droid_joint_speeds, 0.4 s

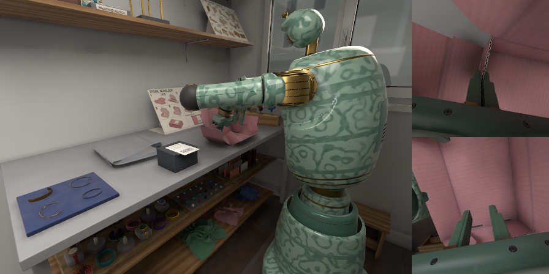R joints 108 27 -94 110 120 -93 20, 472 -46 86, 2 14 -99, 100 1 2, 30. L joints 100 34 -96 121 93 -101 121, 499 107 42, 34 -1 -94, 0 -100 1, 2. Torso joints 198. Base. Camera -100 876 338, 63 -71 -30, -75 -66 -2

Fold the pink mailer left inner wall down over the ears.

[0.38, 0.33, -0.20, 0.74, -0.03, -0.22, 0.49, 0.73, 0.00, 0.01, 0.00, 0.01, 0.00, 0.00, 0.00, 1.00, 0.000, 0.000, 0.000, 0.000]
